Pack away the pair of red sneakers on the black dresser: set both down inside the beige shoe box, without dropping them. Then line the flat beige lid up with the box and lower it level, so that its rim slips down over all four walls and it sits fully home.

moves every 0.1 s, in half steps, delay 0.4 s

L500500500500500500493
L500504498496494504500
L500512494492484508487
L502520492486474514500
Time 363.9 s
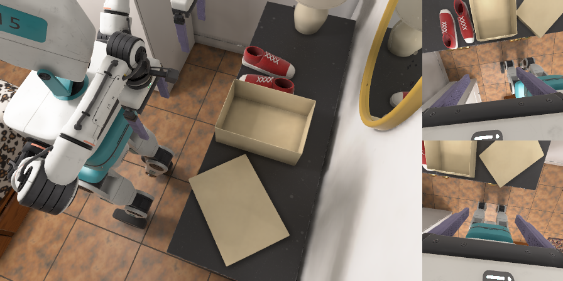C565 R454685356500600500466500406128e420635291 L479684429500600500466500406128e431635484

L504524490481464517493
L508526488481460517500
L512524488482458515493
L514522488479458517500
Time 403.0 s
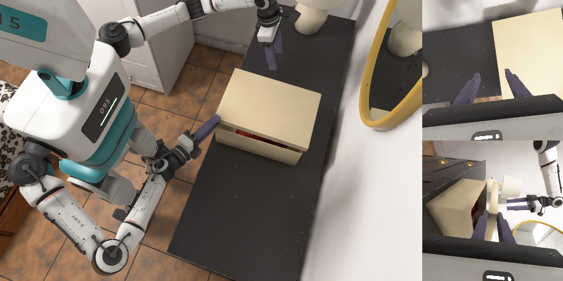C565 R496739383566509574507400505024e423715266 L549721432524597491466500406068e478695473

R496510498
R494506496
R492506498
R492506498
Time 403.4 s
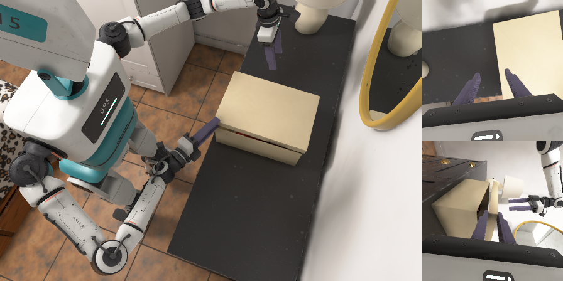C565 R496743383566508574507400505024e422718266 L549721432524597491466500406068e478695473

R496508498
R496510500
R498508500
R498504500
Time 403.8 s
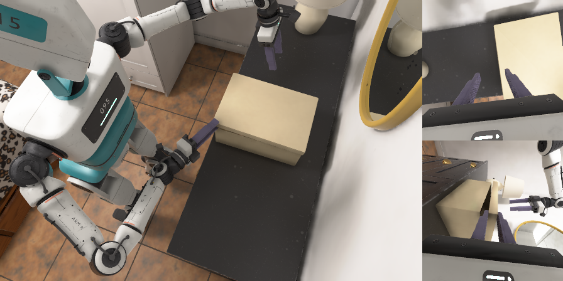C565 R495745382567508574506400505024e420720265 L549721432524597491466500406068e478695473

hold
hold
R498502500500500502510
R498502500500500502507
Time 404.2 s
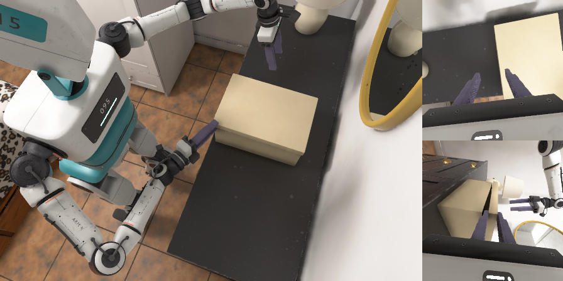C565 R495746382567507574505400505024e419722266 L549721432524597491466500406068e478695473

hold
hold
hold
hold
R500498498
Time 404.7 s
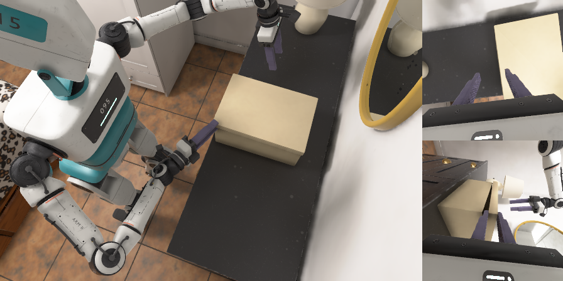C565 R494746382567507574506400505032e419722266 L549721432524597491466500406068e478695473

R496496494
R494498494
R494502494
R496506496
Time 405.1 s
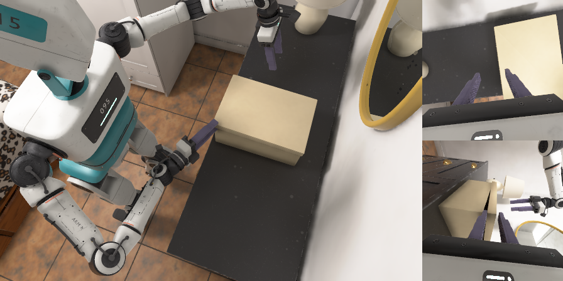C565 R494746382567508574506400505031e419721265 L549721432524597491466500406068e478695473

R500508498502500498500
R500510500502500496500
R500512500
R500510500502500498500
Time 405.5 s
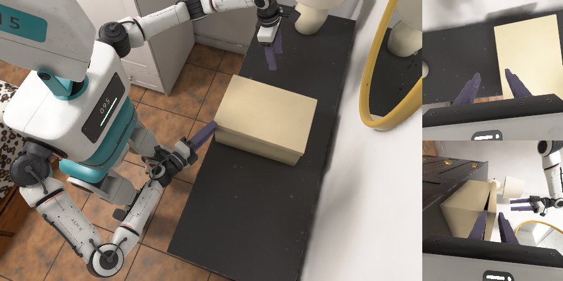C565 R493746381567508574506400505031e418722264 L549721432524597491466500406068e478695473

R500510500502500498500
R498512500502500498500
R500510500502500496500e490518504
R500510500e490516504
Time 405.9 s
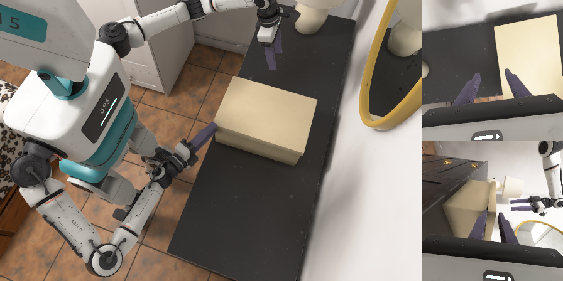C565 R493749381567505574504400503031e415727265 L549721432524597491466500406068e478695473

R500510500502500498500e488518506
R500510500502500498500
R498512500502500498500
R500512498
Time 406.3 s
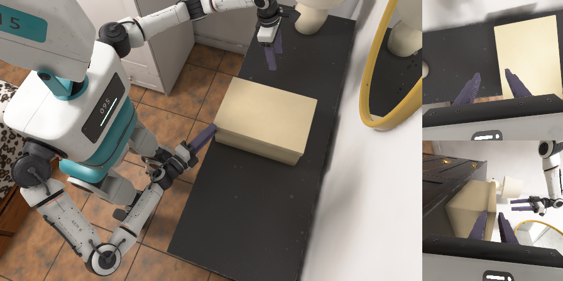C565 R493751381567503574502400502031e413731266 L549721432524597491466500406068e479695473

R500510498502500498500
R500510500502500496500
hold
R500502500
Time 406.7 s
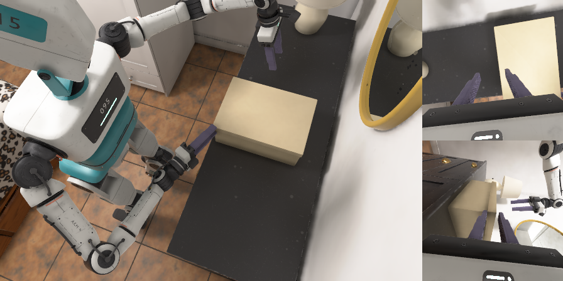C565 R493753380567502574501400501031e410734268 L549721432524597491466500406068e478695473

hold
hold
R492502492500500500506
R483502481500500500517
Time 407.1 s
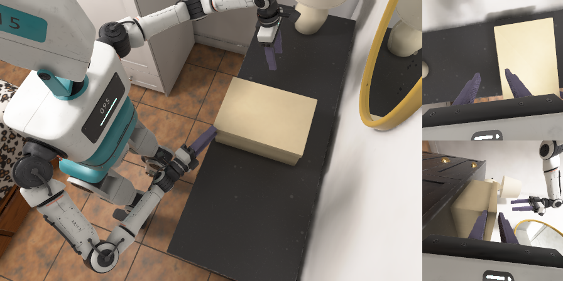C565 R493755380567500574499400500031e409736268 L549721432524597491466500406068e478695473

R477502473
R473500469500500500539
R467500463
R461498461500500500540
R467498467500500500540
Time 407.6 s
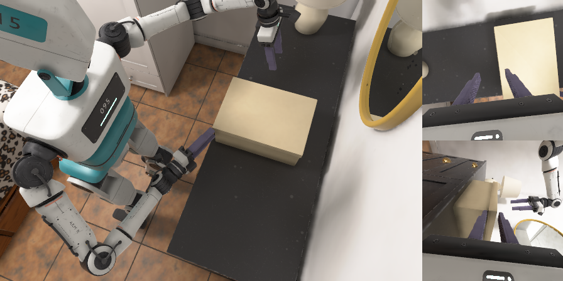C565 R489755376567500574499400500031e406736265 L549721432524597491466500406068e478695473

R479498477500500500540
R490498490500500500520
hold
hold
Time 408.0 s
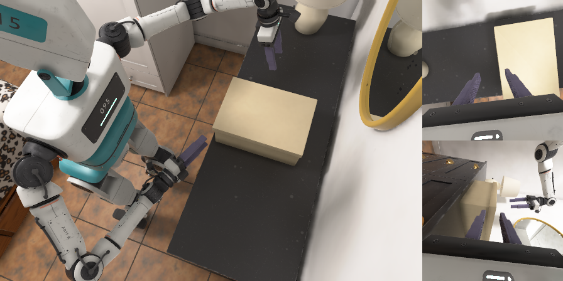C565 R482755369567500574500400500061e398732259 L549721432524597491466500406068e478695473

hold
hold
hold
hold
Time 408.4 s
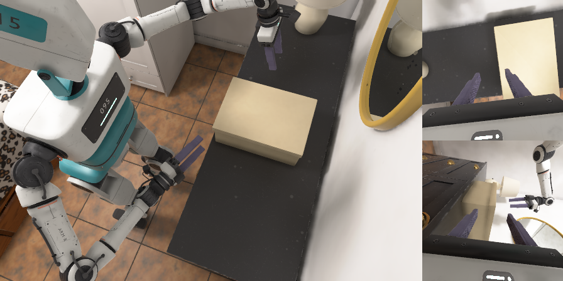C565 R481754368567500574500400500081e397731257 L549721432524597491466500406068e478695473

hold
hold
hold
hold
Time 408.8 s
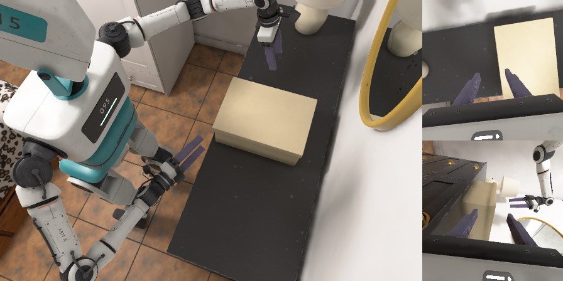C565 R481754368567500574500400500081e397731257 L549721432524597491466500406068e478695473

hold
hold
hold
hold
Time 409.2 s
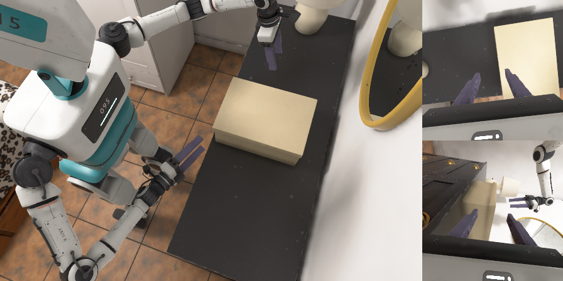C565 R481754368567500574500400500081e397731257 L549721432524597491466500406068e478695473

done
